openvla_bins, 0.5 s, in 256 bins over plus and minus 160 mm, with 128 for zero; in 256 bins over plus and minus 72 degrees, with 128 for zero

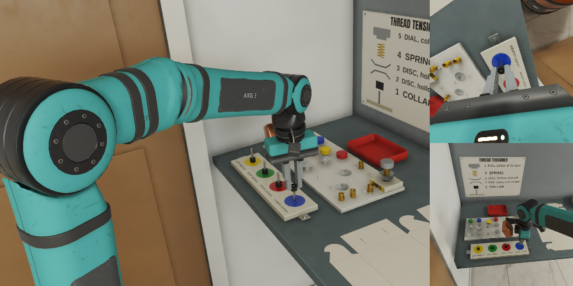R 185 94 987, 14 89 43, -97 20 -10, 15. Camera 600, -14 -89 -43

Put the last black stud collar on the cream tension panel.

130 148 138 128 128 128 21
